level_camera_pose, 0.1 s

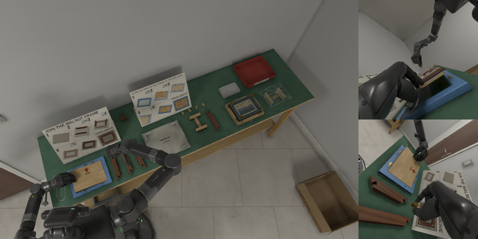R -400 1576 557, -8 95 30, -97 0 -26, 4, tips 15 33 124, 16 58 126, 6 45 63, -10 43 56, -22 42 51. L -666 1656 405, 77 55 32, -51 83 -21, 4, tips 17 -29 124, 23 -47 125, 5 -48 123, -12 -46 121, -27 -49 109. Base. Camera 1709, 1 89 46, 100 -1 0
R400894389492595530403500474004t500500500i500500500m500500500r500500500l500500500 L334914351577555532449583479004t500500500i500500500m500500500r500500500l500500500 B500500500

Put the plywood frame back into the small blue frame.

R400894389492595530403500474000t501514496i503485495 L334915351573561532444579476000i501499500m502499500r500499500l500498500
